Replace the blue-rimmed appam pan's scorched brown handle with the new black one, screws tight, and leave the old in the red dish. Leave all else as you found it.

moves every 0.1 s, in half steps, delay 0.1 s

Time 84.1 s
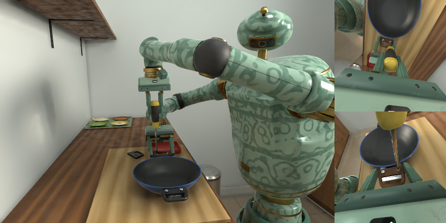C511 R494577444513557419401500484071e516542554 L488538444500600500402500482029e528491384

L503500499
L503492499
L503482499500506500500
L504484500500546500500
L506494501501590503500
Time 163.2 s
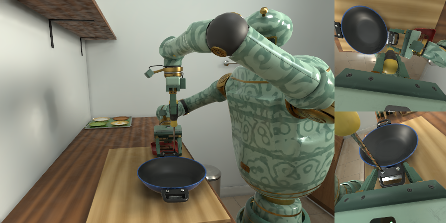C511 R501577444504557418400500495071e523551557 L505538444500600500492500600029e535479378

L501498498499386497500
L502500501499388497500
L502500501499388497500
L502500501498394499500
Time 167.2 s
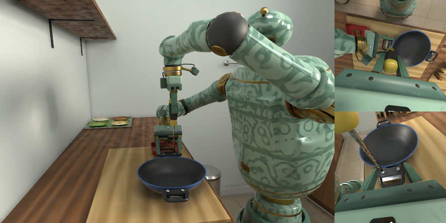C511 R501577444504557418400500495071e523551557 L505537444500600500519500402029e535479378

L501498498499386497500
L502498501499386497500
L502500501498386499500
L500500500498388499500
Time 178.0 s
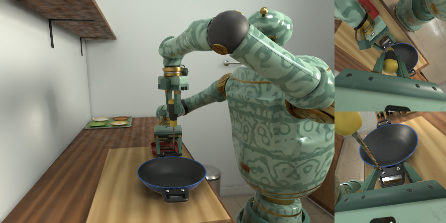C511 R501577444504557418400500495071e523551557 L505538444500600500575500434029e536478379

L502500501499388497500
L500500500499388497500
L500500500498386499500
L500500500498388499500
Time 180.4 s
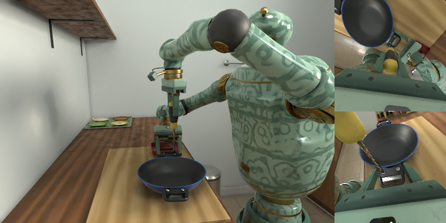C511 R501577444504557418400500495071e523551557 L505540444500600500472500596029e536477379

L501502498502612501500
L501502498502610501500
L500502500501610503500
L500502500501610503500
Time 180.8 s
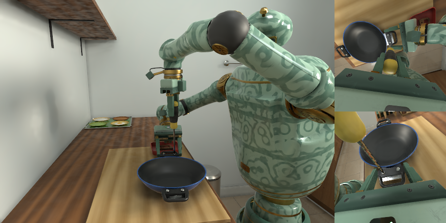C511 R501577444504557418400500495071e523551557 L505540444500600500552500585029e536478378

L500502500501604503500
L500502500500566500500
L500502500500524500500
hold
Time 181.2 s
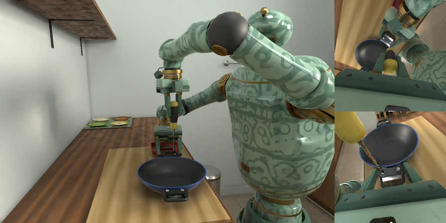C511 R501577444504557418400500495071e523551557 L505540444501600500590499543029e535479379

hold
R500498500500498500500 L501502498499536502500
L501502498501568503500
L501502498501580503500
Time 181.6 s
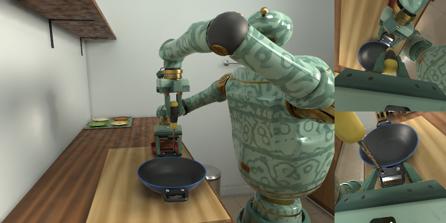C511 R501577444504557418400500495071e523551557 L505540444500600500597500526029e535479378

L500502500499576502500
L500504500500548500500
hold
hold
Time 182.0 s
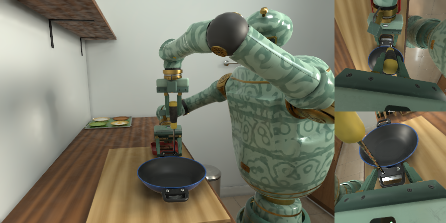C511 R501577444504557418400500495071e523551557 L505540444500600500599500486029e535479378

hold
L500502500499498502500
L500500500499490502500
L500492500
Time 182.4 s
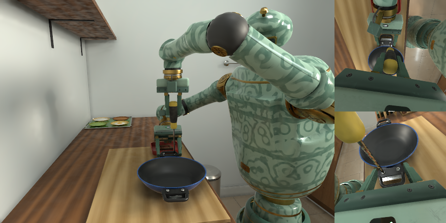C511 R501577444504557418400500495071e523551557 L505540444500600500599500488029e535479378

L501484498500490500500
L500484500498456499500
L497492501498418499500
L494498499498400499500
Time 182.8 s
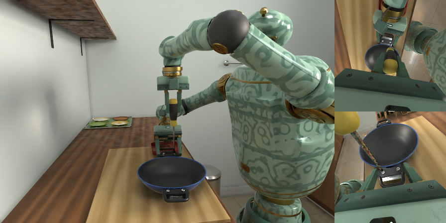C511 R501577444505557418400500494071e522551557 L505537444500600500599500514029e536478379

L492498499498396499500
L489496500499396497500e503492508
L487496501500398500500e503492508
L487496501500398500500
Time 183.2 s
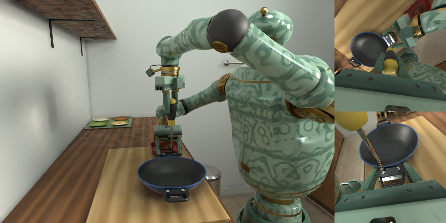C511 R501577444505557418400500495071e523551557 L503537444501600500560500580029e536477380

L485496500498396499500
L485496500499398497500
L485496500499398497500
L485496500498396499500
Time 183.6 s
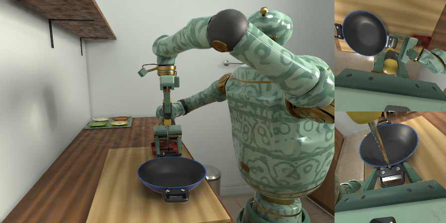C511 R501577444504557418400500495071e523551557 L499536444500600500486500599029e536476381

L487496501498396499500
L489496500498398499500
L491496500499398497500
L494498499499396497500
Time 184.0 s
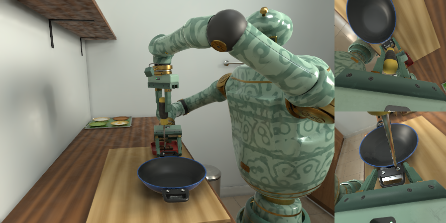C511 R501577444504557418400500495071e523551557 L496536444500600500420500560029e536476383

L498498499498404499500
L500498500500442500500
hold
L500498500500498500500
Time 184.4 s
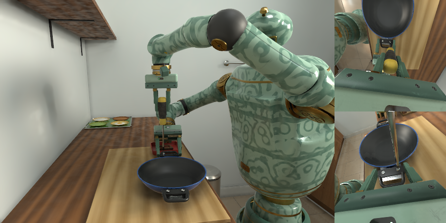C511 R501577444504557418400500495071e523551557 L495536443500600500400500508029e536476384

hold
L502498501
L502498501500498500500
hold
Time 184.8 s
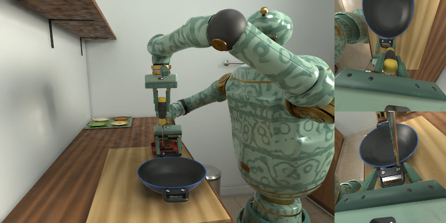C511 R501577444504557418400500495071e523551557 L495536444500600500400500508029e536476384

hold
L504504495
L503508493
L502508494
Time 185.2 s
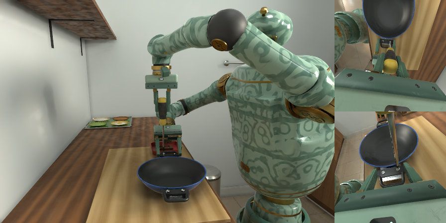C511 R501577444504557418400500495071e523551557 L495536443500600500400500507029e536476384

L501508498
L503510499
L503510499
L503506499
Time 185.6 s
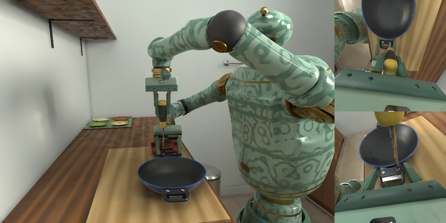C511 R501577444504557418400500495071e523551557 L495539443499600501400499507029e536477383

hold
hold
L500502500498548499500
L500502500499596502500
L500502500499612502500
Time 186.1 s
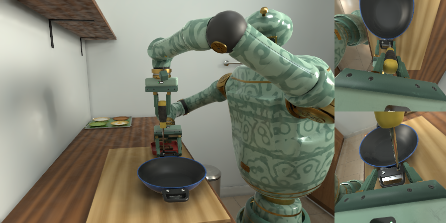C511 R501577444504557418400500495071e523551557 L495539443500600501402500522029e535477382

L498502499501616503500
L498502499501614503500
L500502500501614503500
L500502500501616503500
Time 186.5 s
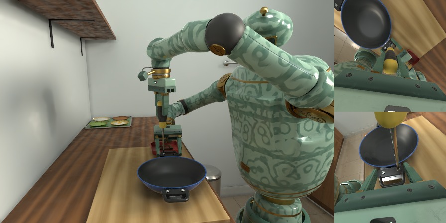C511 R501577444504557418400500495071e523551557 L495539443500600501452500588029e535478382

L500502500501616503500
L499502502501614503500
L501502503500614504500
L501502503500614504500
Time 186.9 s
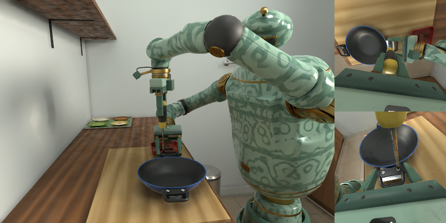C511 R501577444504557418400500495071e523551557 L495539443501600500537499593029e534479383

L502502501501614503500
L502502501501614503500
L502502501503614503500
L502502501501614503500
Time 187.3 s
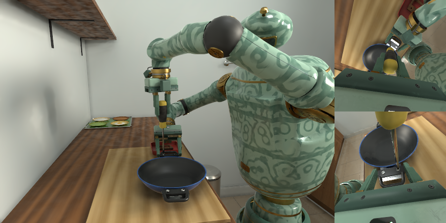C511 R501577444504557418400500495071e523551557 L495539443500600500595500532029e534480383

L502502501501616503500
L502502501502616501500
L503502499502614501500
L504502500502616501500
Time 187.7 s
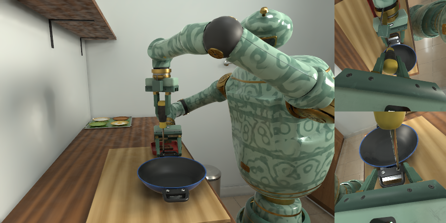C511 R501577444504557418400500495071e523551557 L495539443500600500586500449029e534480383

L504502500502614501500
L503502499502614501500
L503502497502606501500
L503502499502568501500
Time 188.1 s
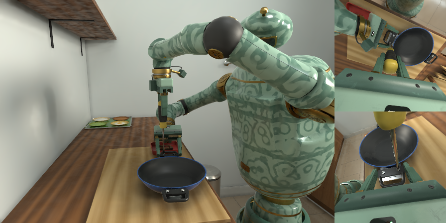C511 R501577444504557418400500495071e523551557 L496539443500600500517500401029e534480382

hold
hold
hold
L502492501
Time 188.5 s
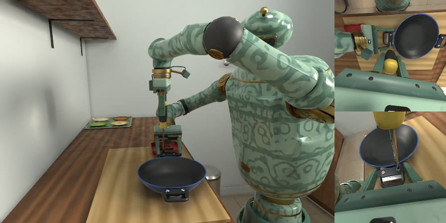C511 R501577444504557418400500495071e523551557 L496539443499600500488500401029e534480381

L502484501499494497500
L502486501499454497500
L502494501498410499500
L499498502498390499500
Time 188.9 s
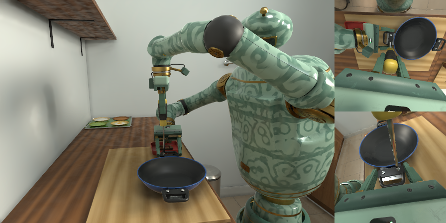C511 R501577444504557418400500495071e523551557 L496537443501600500503500400029e534479382

L499498502498388499500
L499498502499388497500
L500496500499388497500
L500498500498388499500
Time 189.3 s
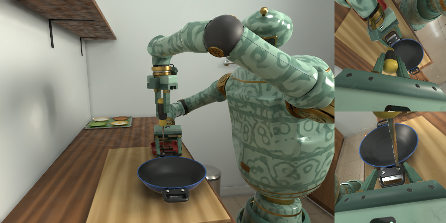C511 R501577444504557418400500495071e523551557 L495537444500600500577500436029e534479383

L500498500498386499500e504494502
L500496500498388499500
L498496499498386499500
L500498500498386499500
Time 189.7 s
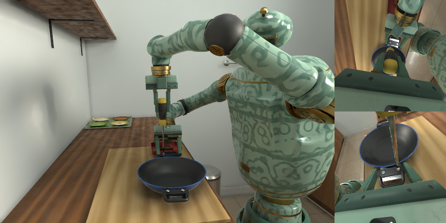C511 R501577444504557418400500495071e523551557 L495536443500600500599500517029e535478383

L500498500499388497500
L501498498499388497500
L501498498498386499500
L501498498498388499500
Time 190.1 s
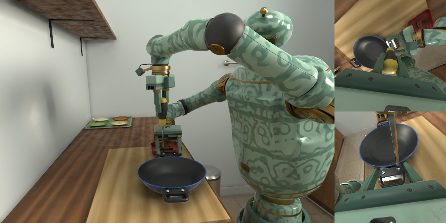C511 R501577444504557418400500495071e523551557 L495536443501600500551500586029e535478383

L503496499498388499500
L503496497499386497500
L503498497499386497500
L503498499499386497500
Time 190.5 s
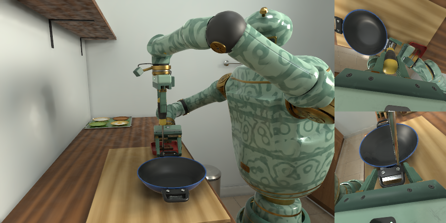C511 R501577444504557418400500495071e523551557 L495536443500600500467500595029e536477383

L504498502497386497500
L504498502497388497500
L503500499498396499500e507488503
L503500499500434500500
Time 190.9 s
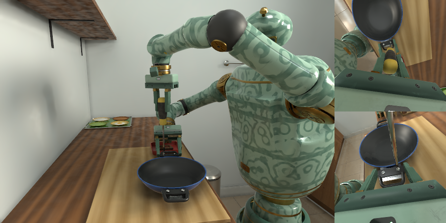C511 R501577444504557418400500495071e523551557 L495536443500600500407500536029e536476384

hold
hold
L502498501500500500500
hold
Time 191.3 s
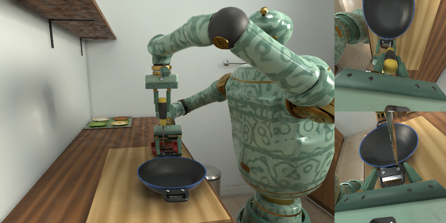C511 R501577444504557418400500495071e523551557 L495536443500600500400500508029e537475384

hold
hold
L500506500
L499514502
L499516502
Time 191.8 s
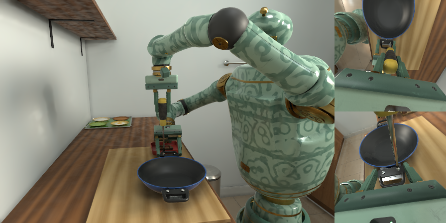C511 R501577444504557418400500495071e523551557 L495537443500600500400500508029e537475384

L500512500
L501506498
hold
hold
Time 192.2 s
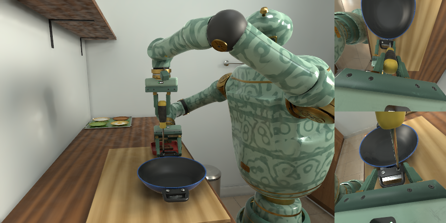C511 R501577444504557418400500495071e523551557 L495539443500600500400500508029e536476383

hold
L502502501500546500500
L502502501501596503500
L500502500501612503500
L500502500502612501500
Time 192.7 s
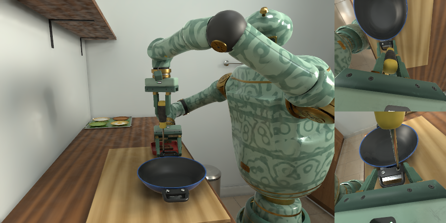C511 R501577444504557418400500495071e523551557 L495539443500600500409500542029e536477383

L500502500502614501500
L502502501501616503500
L503502499501614503500
L501502498501614503500
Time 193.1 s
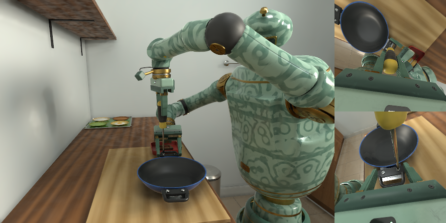C511 R501577444504557418400500495071e523551557 L495539443500600500473500596029e535478383

L501502498502614501500
L501502498502616501500
L501502498501616503500
L501502498501614503500
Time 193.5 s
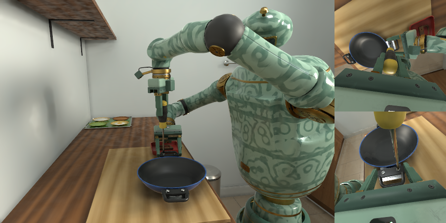C511 R501577444504557418400500495071e523551557 L495539443500600500556500583029e534479382

L500502500499614502500
L500502500499614502500
L501502498501614503500
L501502498501614503500
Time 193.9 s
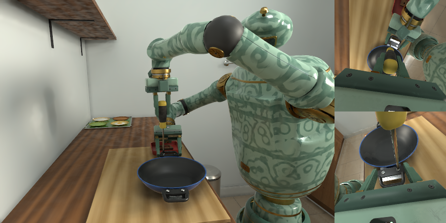C511 R501577444504557418400500495071e523551557 L495539443500600500599500511029e534480382

L501502498501614503500
L501502498501616503500
L501502498501616503500
L501502498501614503500
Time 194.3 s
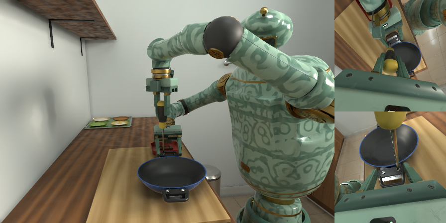C511 R501577444504557418400500495071e523551557 L495539443500600501573500431029e534480382

L500502500501614503500
L500502500501606503500
L500502500499568502500
L500502500499524502500
